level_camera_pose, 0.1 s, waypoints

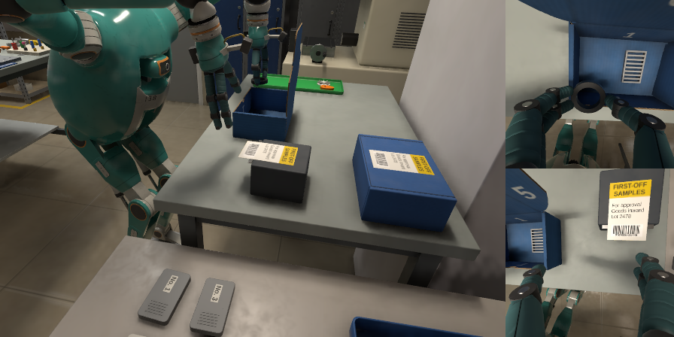R -42 247 653, 28 95 12, -16 17 -97, 126, tips 0 -75 146, 12 74 147, -12 74 147. L 28 275 958, 7 100 -1, -20 0 -98, 44, tips 0 30 145, 12 -31 147, -12 -31 147. Base. Camera 1246, 2 54 84, 100 -3 0
R490562413528595512484517403126t500500500i500500500m500500500 L507569489507600499480500402044t500500500i500500500m500500500 B500500500

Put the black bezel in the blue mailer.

R489562413529595511483517403126t500499500 L507589479506600499481500402030t500490498i500509498m500508498
